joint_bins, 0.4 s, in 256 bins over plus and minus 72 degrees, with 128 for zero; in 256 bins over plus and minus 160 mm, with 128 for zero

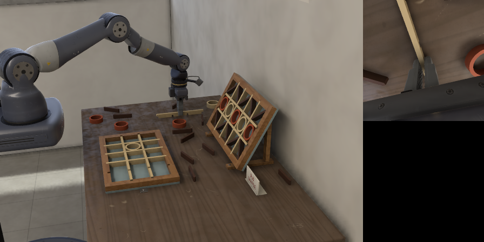R joints -23 82 35 0 63 23, 650 252 17, -1 0 -100, 0 -100 0, 7. Torso joints 587. Base. Camera 283 -1470 755, 19 89 -41, 98 -22 -2

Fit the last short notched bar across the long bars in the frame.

129 121 136 128 127 127 0 128 128 128 128
